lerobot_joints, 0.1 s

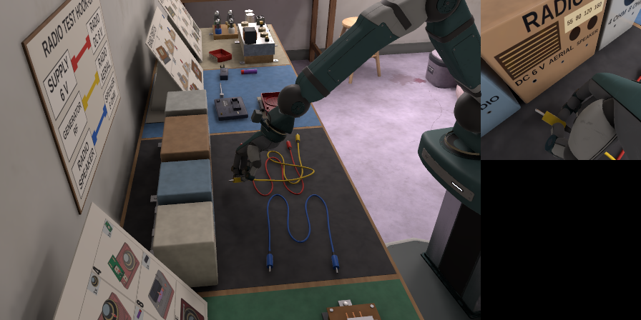R joints 4 28 104 16 80, 675 -10 35, 39 57 -73, 37 -82 -44, 0, tips 19 36 106, 19 55 108, 7 45 62. Torso joints 472. Base. Camera 833 772 655, -16 -81 -57, -98 22 -3
{"j1.pos": 4.3, "j2.pos": 27.9, "j3.pos": 104.0, "j4.pos": 15.8, "j5.pos": 80.5, "grip.pos": 0, "thumb_x.pos": 18.7, "thumb_y.pos": 35.9, "thumb_z.pos": 106.1, "index_x.pos": 18.6, "index_y.pos": 55.4, "index_z.pos": 108.4, "middle_x.pos": 6.5, "middle_y.pos": 45.4, "middle_z.pos": 62.5, "t1.pos": 471.8, "forward.pos": 0.0, "left.pos": 0.0, "turn_left.pos": 0.0}

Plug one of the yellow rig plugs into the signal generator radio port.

{"j1.pos": 3.2, "j2.pos": 27.7, "j3.pos": 109.5, "j4.pos": 1.3, "j5.pos": 72.1, "grip.pos": 0, "thumb_x.pos": 22.4, "thumb_y.pos": 57.6, "thumb_z.pos": 91.0, "index_x.pos": 23.5, "index_y.pos": 35.4, "index_z.pos": 93.5, "middle_x.pos": 6.6, "middle_y.pos": 45.4, "middle_z.pos": 62.6, "t1.pos": 471.8, "forward.pos": 0.0, "left.pos": 0.0, "turn_left.pos": 0.0}
